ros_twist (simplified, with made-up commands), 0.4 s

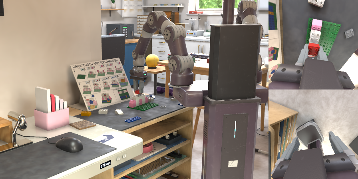R 313 -232 856, -1 0 -100, -33 -95 0, 94. L 405 348 822, 0 0 -100, -73 -68 0, 30. Base. Camera -1666 717 1319, 96 -16 -23, -16 -99 0

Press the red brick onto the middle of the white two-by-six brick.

right_twist: {linear: {x: 0.000, y: 0.000, z: 0.000}, angular: {x: 0.00, y: 0.00, z: 0.00}}
right_gripper: {position: 0.094}
left_twist: {linear: {x: 0.002, y: 0.000, z: -0.017}, angular: {x: 0.00, y: 0.02, z: 0.00}}
left_gripper: {position: 0.020}
cmd_vel: {linear: {x: 0.000, y: 0.000}, angular: {z: 0.000}}
